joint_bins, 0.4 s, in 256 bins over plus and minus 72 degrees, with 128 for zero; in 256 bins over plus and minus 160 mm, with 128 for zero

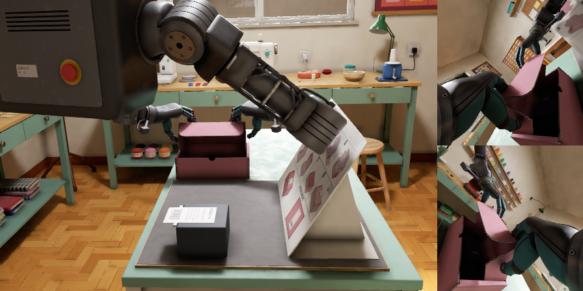R joints 25 47 -36 88 126 -47 -98, 560 -175 973, 38 52 -77, 9 80 59, 52, tips 14 14 124, 21 81 125, 4 79 125, -12 76 122. L joints 46 42 -86 116 -25 -44 71, 505 7 968, 59 -18 -79, -58 58 -57, 59, tips 15 -10 124, 21 -84 126, 4 -84 126, -12 -86 122. Torso joints 441. Base. Camera -751 -615 1362, 88 35 -31, 36 -93 -3

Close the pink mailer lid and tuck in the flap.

136 141 122 143 115 143 164 160 129 125 128 128 133 128 128 132 128 128 135 128 136 128 134 132 159 109 122 158 128 129 128 128 128 127 128 128 128 128 128 128 128 128 128 128
